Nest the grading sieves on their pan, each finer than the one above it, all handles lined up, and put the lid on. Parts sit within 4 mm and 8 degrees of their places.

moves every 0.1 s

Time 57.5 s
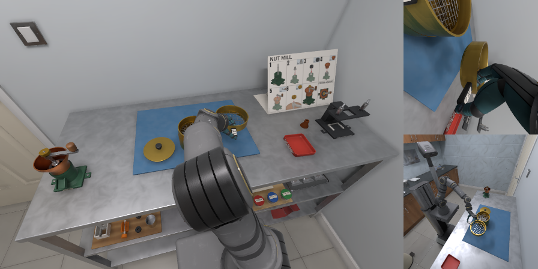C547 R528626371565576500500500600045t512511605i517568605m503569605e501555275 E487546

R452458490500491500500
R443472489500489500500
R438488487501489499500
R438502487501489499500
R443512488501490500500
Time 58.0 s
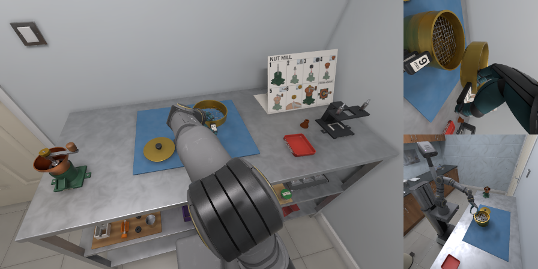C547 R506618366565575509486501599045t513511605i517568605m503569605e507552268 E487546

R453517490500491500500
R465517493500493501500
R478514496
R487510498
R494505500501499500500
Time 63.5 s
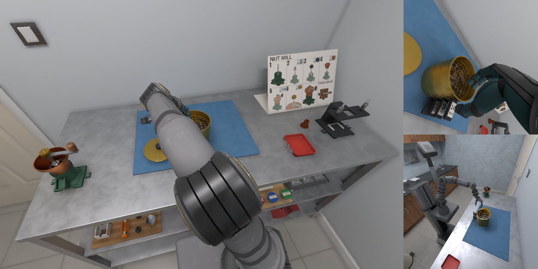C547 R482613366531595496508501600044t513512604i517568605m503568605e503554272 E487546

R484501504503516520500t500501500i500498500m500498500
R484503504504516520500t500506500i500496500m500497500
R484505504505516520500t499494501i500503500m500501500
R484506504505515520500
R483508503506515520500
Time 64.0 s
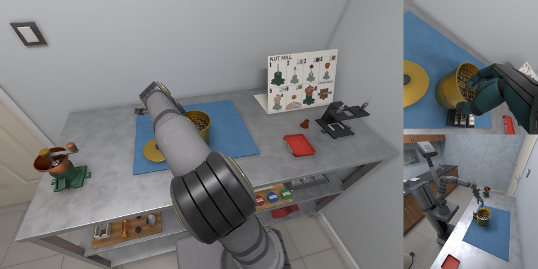C547 R474615368503600498529501596038t513514605i517565605m503566605e501555273 E487546

R483509503507515520500
R483511503508515520500
R483513502509515519500m500499500
R483515502509515519500e486507489
R483516502510515518500e482510487
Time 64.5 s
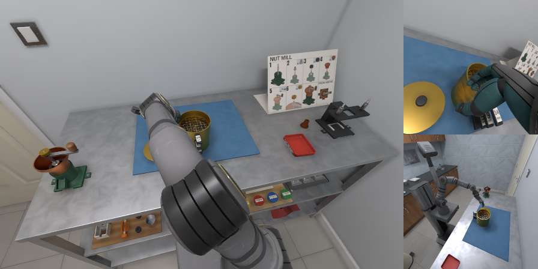C547 R466619369478597511548501588040t513513605i517565605m503565605e499556270 E487546

R483518502511515518500e478513486
R483520502512516517500e475515485
R483524502513516517500e471520484
R482527502513516516500e466526483
R482532501514515516500
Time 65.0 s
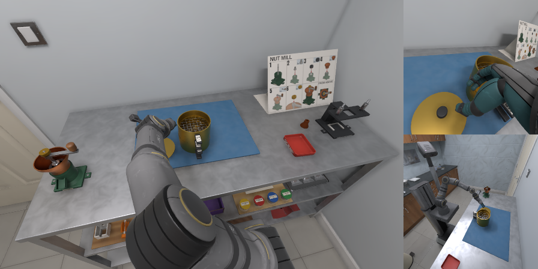C547 R459628370462586533565500576040t513513605i517565605m503565605e489562264 E487546

R482538501514514515500
R484544501513513513500
R486547501511511510500
R491541501507508507500
R496532501
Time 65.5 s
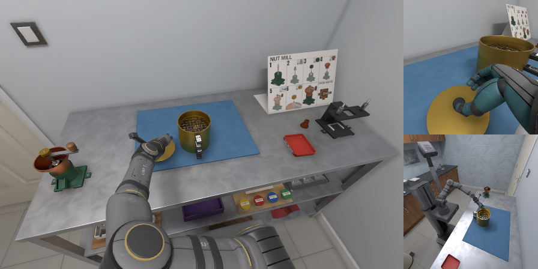C547 R452644371456573552576500565040t513513605i517565605m503565605e474580259 E487546

R500519501502502502500
hold
hold
hold
hold
R499504503
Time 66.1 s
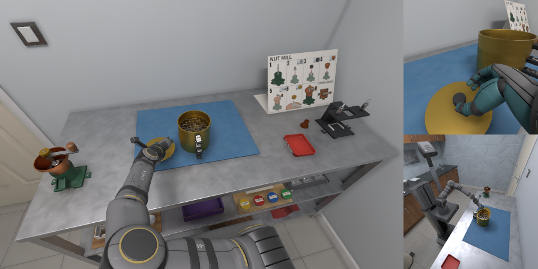C547 R452647371456572553577500564040t513513605i517565605m503565605e471584258 E487546

R496508505
R495515507
R494519508t500503500i500498500m500498500
R496519506t500509500i500492500m500492500
R498515504t500512500i500489500m500489500
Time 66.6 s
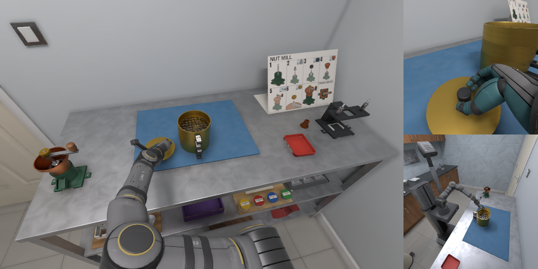C547 R450653373456572553577500564031t513517605i517561605m503561605e469588261 E487546

R499509502t500512500i500489500m500488500
Rt500501499i501500500m500501500
Rt501506498i500498499m500502500
Rt501512496i500494498m500502500
Rt501514496i499490497m500499500
R501502501t501515496i499488497m500497500
hold
R501502501499500500500
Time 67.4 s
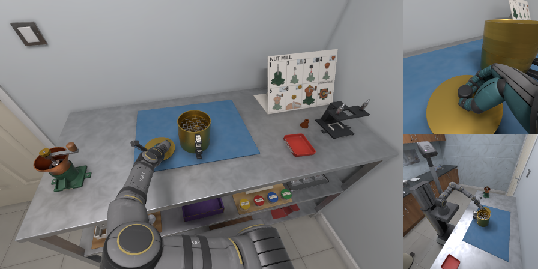C547 R450654374456572553577500564021t513523604i517557605m504555604e468590262 E487546

R501500501
R501495501
R501485501
R501472501
R502457501500500500500t503513496i500490497
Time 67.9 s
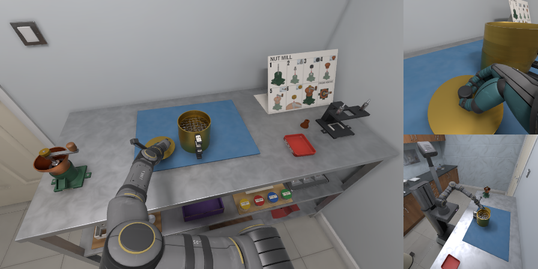C547 R450651374456573553577500564020t511523604i517558605m504555605e470587261 E487546

R504444501t503514496i500489497
R505435502
R507431503t503514496
R510430504
R513430505
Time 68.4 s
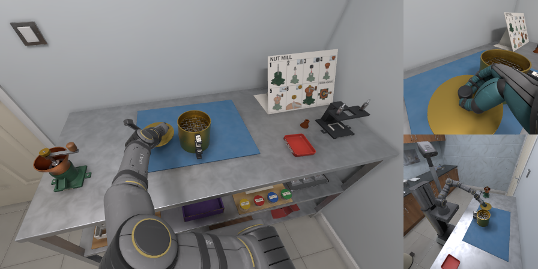C547 R452628374456573553577500564020t512523604i518557605m504555605e477575259 E487546

R517430507
R521432508
R526434509
R531437511
R538442512
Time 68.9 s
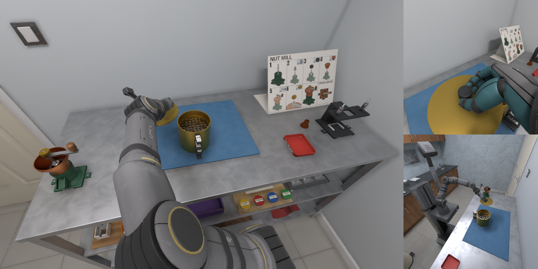C547 R460601377456573553577500564020t512523604i518557605m504555605e487564260 E487546

R546451515e533476510
R551466516
R553485517t504514496
R551508516
R546530514
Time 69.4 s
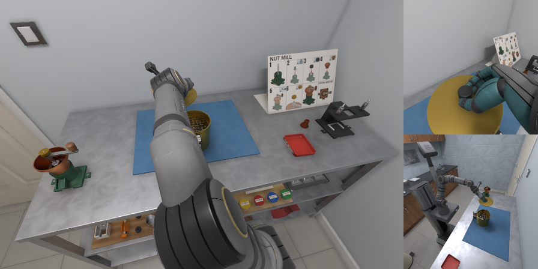C547 R478589383456573553577500564020t513523604i518557605m504555604e498556264 E487546

R538546512
R528555508
R519556505
R512550502
R507540501
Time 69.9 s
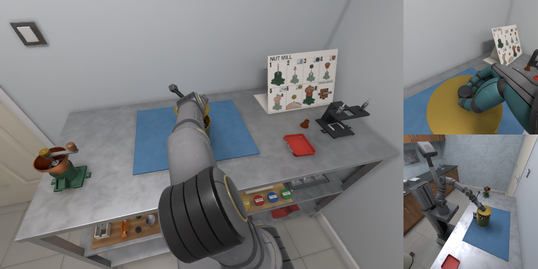C547 R489609386456573553577500564020t513523604i518557605m504555604e498556268 E487546

R504527500
R502516500
R502508500
R501504500
hold
